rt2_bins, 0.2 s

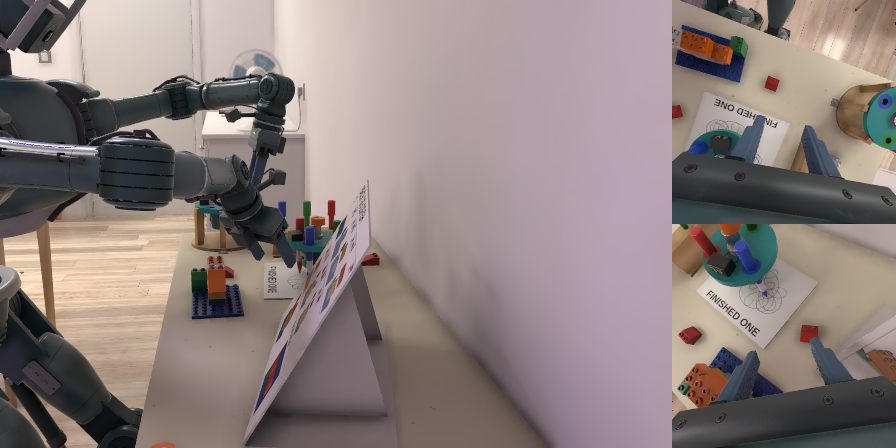R 478 56 108, 33 48 -81, 82 -57 0, 66. L 414 310 200, -25 -6 -97, -25 97 0, 48. Base. Camera 574 -1157 473, 1 97 -24, 100 -1 2

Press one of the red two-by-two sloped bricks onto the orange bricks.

0 144 131 119 129 126 96 103 128 128 128 128 128 128 144 128 128 128
